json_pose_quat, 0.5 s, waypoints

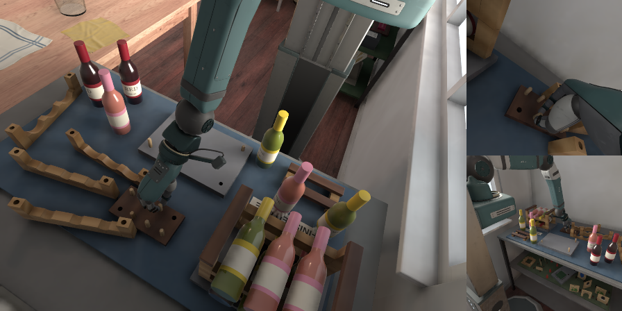R 661 -115 849, 4 -1 -100, 98 -21 4, 0, tips 15 36 124, 16 56 125, 7 44 68. Base. Camera 839 97 1427, -56 -19 -81, -49 86 13
{"arm": {"position": [0.661, -0.115, 0.849], "rotation": [0.017, 0.778, 0.628, 0.013], "gripper": 0.000, "thumb": [0.015, 0.036, 0.124], "index": [0.016, 0.056, 0.125], "middle": [0.007, 0.044, 0.068]}, "base": [0.000, 0.000, 0.000]}

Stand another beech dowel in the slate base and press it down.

{"arm": {"position": [0.635, -0.099, 0.872], "rotation": [0.017, 0.778, 0.628, 0.012], "thumb": [0.016, 0.045, 0.121], "index": [0.017, 0.046, 0.122], "middle": [0.007, 0.045, 0.064]}}
